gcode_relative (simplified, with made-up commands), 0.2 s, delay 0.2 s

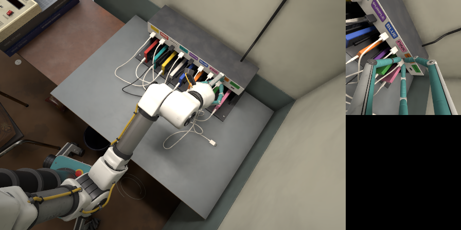R 587 -559 157, 75 -34 -57, -8 -90 43, 13, tips 0 -14 199, 9 5 198, -13 7 200. Base. Camera 180 -464 841, 32 3 -95, 33 -94 8

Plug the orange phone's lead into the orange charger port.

G91 G1 X1.2 Y0.0 Z0.8 A-1.3 B0.1 C0.5 S0.0
